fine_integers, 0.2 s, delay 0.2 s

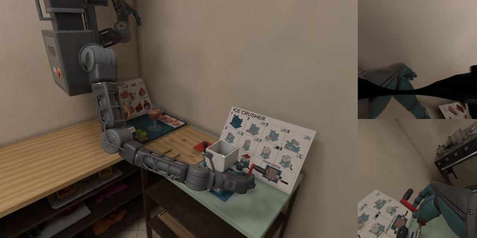R 350 -790 1011, 94 13 -33, 13 -99 -1, 3, tips 15 38 125, 24 57 125, 2 55 125, -10 43 55. L 532 393 1544, 0 0 -100, -100 0 0, 96, tips 15 12 123, 21 -106 124, 4 -106 125, -13 -107 122. Base. Camera -263 -1113 1551, 58 70 -42, 77 -63 0
34959,-78953,101061,-24922,-1626,-17678,300,1456,3800,12452,2387,5693,12524,241,5505,12548,-985,4327,5529,53203,39285,154374,-22214,22214,-5,9600,1504,1198,12309,2112,-10565,12424,397,-10618,12530,-1257,-10691,12154,0,0,0

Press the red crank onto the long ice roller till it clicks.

35172,-78784,100994,-24920,-1615,-17647,0,1711,6617,11173,2166,4540,12082,507,3983,11713,-983,4331,5522,53188,39299,154369,-22215,22213,0,9600,1504,1195,12310,2112,-10562,12425,397,-10616,12531,-1257,-10692,12153,-25,-2,-1
